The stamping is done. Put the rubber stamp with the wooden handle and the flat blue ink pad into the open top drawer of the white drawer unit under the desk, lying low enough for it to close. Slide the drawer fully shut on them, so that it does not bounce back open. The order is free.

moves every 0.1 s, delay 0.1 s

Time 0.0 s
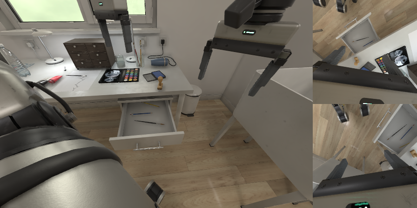C542 R543535308500600500422500563110e580491247 L465524353500600500422500563110e414483303

hold
L500501500
L500502501501501499500
L500504503502502498500
L499506505503503497500
L499509508505505495500
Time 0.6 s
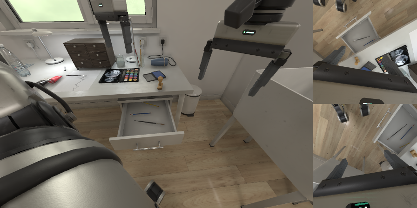C542 R543535308500600500422500563110e580491247 L465526354502600502424500565110e412485303

L499512509506506494500
L499515511507507493500
L499517513508508491500
L498519514508510490500
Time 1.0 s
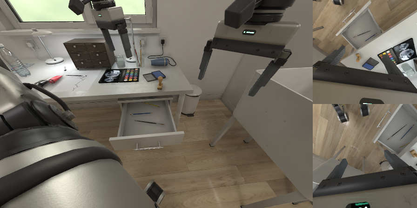C542 R543535308500600500422500563110e580491247 L464531358513599511430501572110e405496305

L498521515509510489500
L501521517509510489500e484538501
L504521518508510490500
L505521520507509491500
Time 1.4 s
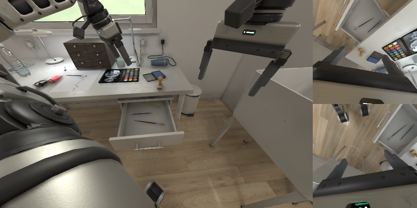C542 R543535308500600500422500563110e580491247 L464540366531593521443501582110e398512305

L508522523506507492500
L511523526505506493500
L514524529503505495500
L518524533502504496500
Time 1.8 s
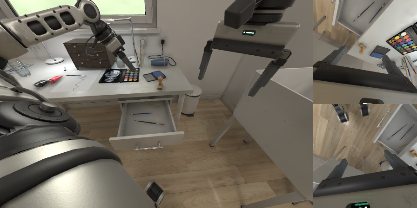C542 R543535308500600500422500563110e580491247 L468550376544586524452500588110e400521311

L521525536502503497500
L523526538
L526526539501501500488
L527525538501501500500
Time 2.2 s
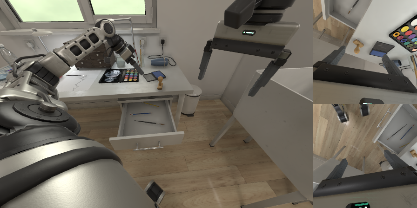C542 R543535308500600500422500563110e580491247 L478562392549584523457501590107e416544325

L524523536501501500460
L521521533501501500460
L518518528501500500465
L514514523501500500500
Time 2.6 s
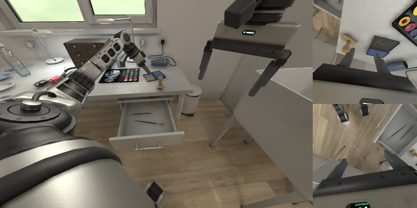C542 R543535308500600500422500563110e580491247 L489572407549584522459500591043e435549333

L511511519
L507508514
L504504508
L502502504500500500500
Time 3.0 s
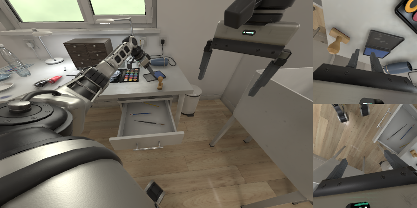C542 R543535308500600500422500563110e580491247 L493577414550584522459500591033e443547336

L501501502
hold
hold
L501502501
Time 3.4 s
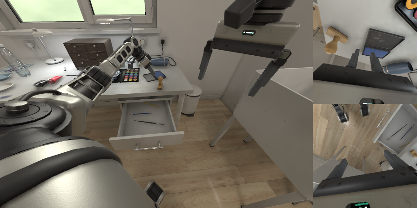C542 R543535308500600500422500563110e580491247 L493577415550584522459500591033e444547336

L503506502
L506511502
L507516503
L507518503
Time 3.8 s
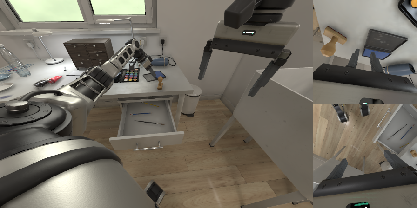C542 R543535308500600500422500563110e580491247 L496582416550584522459500591033e446548336

L505518502
L502515501
L501512501
L500507500
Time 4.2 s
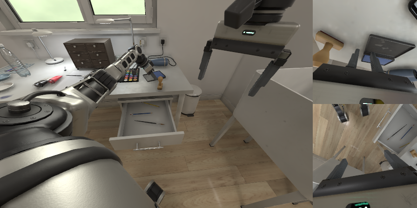C542 R543535308500600500422500563110e580491247 L497588417550584522460500591033e449550336

L500504500
hold
L500501500
L500501500500500500467
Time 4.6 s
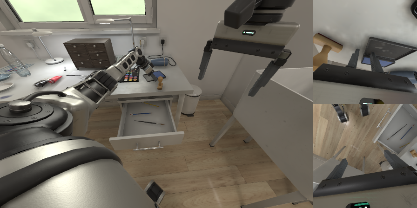C542 R543535308500600500422500563110e580491247 L497589417550584522459500591033e449551336

hold
hold
hold
L499500500
L499497500
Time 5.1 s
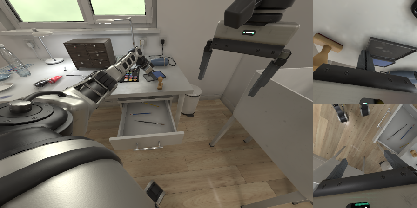C542 R543535308500600500422500563110e580491247 L497589417550584522459500591002e448551336

L499491500
L499481499
L497475498
L497477499
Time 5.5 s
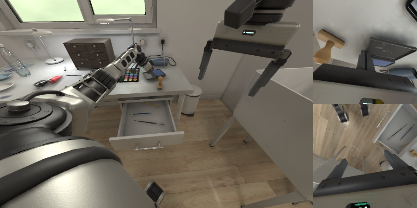C542 R543535308500600500422500563110e580491247 L496582416549584522459500591002e447549336

L498484499
L499492499
hold
hold
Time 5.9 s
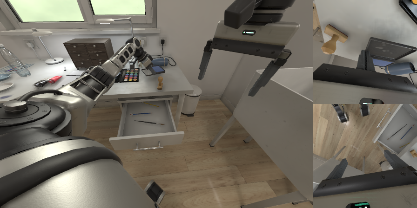C542 R543535308500600500422500563110e580491247 L495578416550584522459500591002e446547337

L500500498500498500500
L499499495500496500500e487504496
L498498491501492500500e478507494
L497497486500488500500
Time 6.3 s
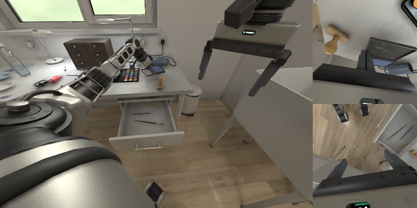C542 R543535308500600500422500563110e580491247 L495578414548584526453499588002e441549335

L497497481500485499500
L496497479500483499500
L496497478500482500500
L496496477499482500500
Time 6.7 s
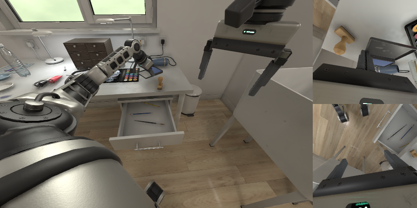C542 R543535308500600500422500563110e580491247 L493576405540584538432499573002e429551330

L496496477499482499500
L496497478500482499500
L496497478500482500500
L495496477499481500500
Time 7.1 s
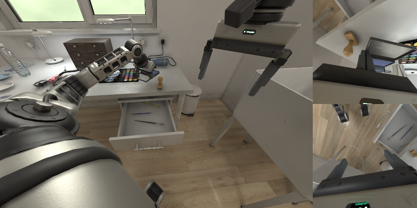C542 R543535308500600500422500563110e580491247 L492575395528584547415500552002e421550327

L495496477500481500500
L495497478500482500500
L495497478499482500500
L495497477499482500500
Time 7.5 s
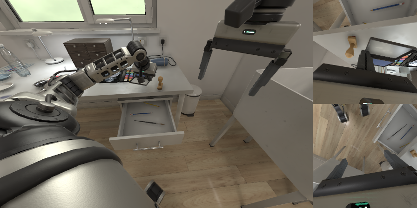C542 R543535308500600500422500563110e580491247 L489573385514584553403500526002e420550326

L495497476500482500500
L495497476500482500500
L495497477500481500500
L496497477500481501500e511505505
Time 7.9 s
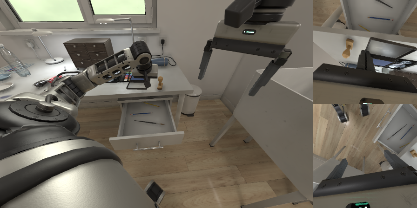C542 R543535308500600500422500563110e580491247 L487572374499584555400501498002e422552327

L496497476499482501500e511497507
L496496476500482500500e508493507
L495499478500482500500e504481508
L494504482499482500500e502470508
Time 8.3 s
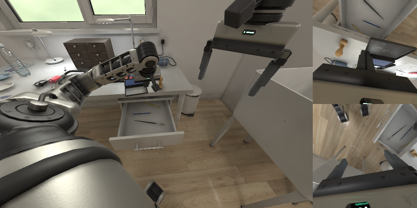C542 R543535308500600500422500563110e580491247 L485571364484584553405500470002e426548330

L491509488499482500500e500475505
L491515493500482500500e501487503
L491520498500482500500e505494503
L491522500500482500500e504501502
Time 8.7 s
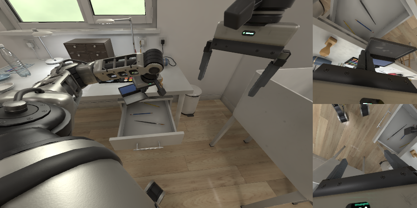C542 R541534307500600500422500563110e579490246 L479576359470584546417500445002e425540331

L491522501500482500500e506503502
L491523501500482500500
L491523501500482500500
L491523500500482500500
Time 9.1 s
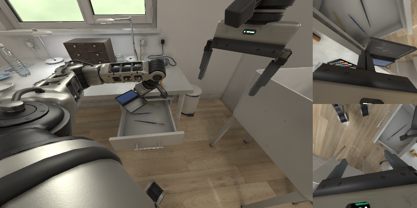C542 R543535308500600500422500563110e580491247 L477587361458584535435500424002e428543332

L491522500500482500500
L491522500500482500500
L492523500500482500500
L492523500500482500500
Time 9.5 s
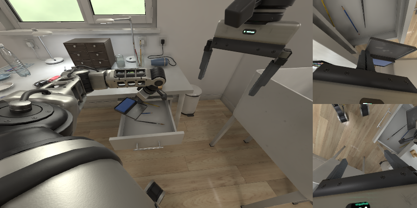C542 R543535308500600500422500563110e580491247 L473597361450584522459500409002e430547332

L492522500500482500500
L492522500500482500500
L493522500500482500500e505506500
L493523500500482500500
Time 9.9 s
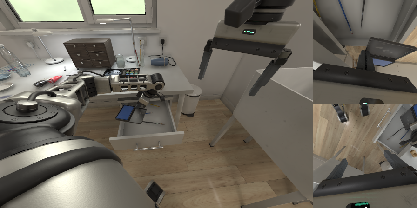C542 R543535308500600500422500563110e580491247 L470608361446584507486500401002e432551332

L494525500500484500500
L494528500500486500500
L496532500500490500500
L498536500500494500500
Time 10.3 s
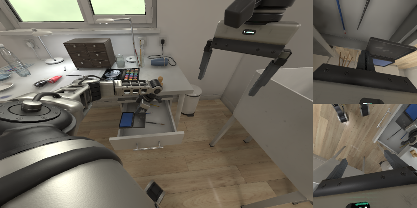C542 R543535308500600500422500563110e580491247 L467620361446584496508500400002e435556331

L499539500
L500541500
L500538500
L500533500e511511497
